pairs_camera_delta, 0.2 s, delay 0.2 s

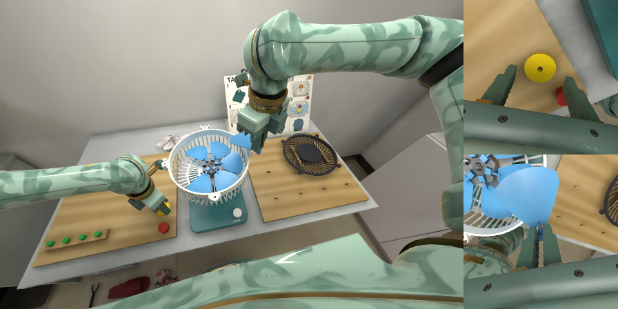R 66 -24 394, 1 61 79, 71 -56 43, 8. L -246 172 526, 0 61 80, 82 45 -35, 66. Base. Camera 1365, 0 -61 -79

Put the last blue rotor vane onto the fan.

R: position x=-115 y=-1 z=+3 rotation rx=-0.2 ry=-20.9 rz=-25.6 grip=-8 | L: position x=+0 y=+0 z=+0 rotation rx=+0.0 ry=+0.1 rz=+0.0 | base forward=+0 left=+0 turn_left=+0.0
